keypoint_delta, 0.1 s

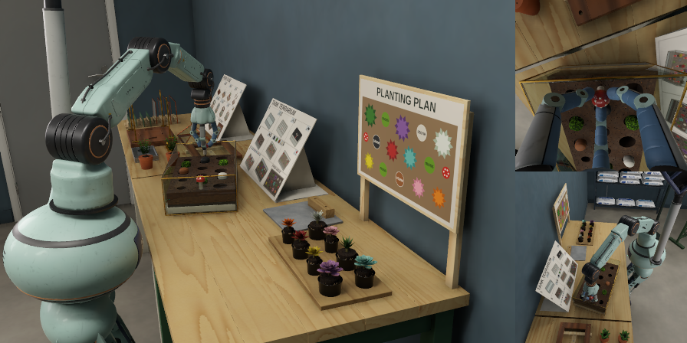R -220 501 1855, -2 100 8, 86 6 -51, 23, tips 0 -20 146, 16 9 146, -17 10 146. Base. Camera 626, -1 32 95, 100 4 0

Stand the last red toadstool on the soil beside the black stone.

R500506500513501492487499508t500507497i491495496m510495495 B500500500
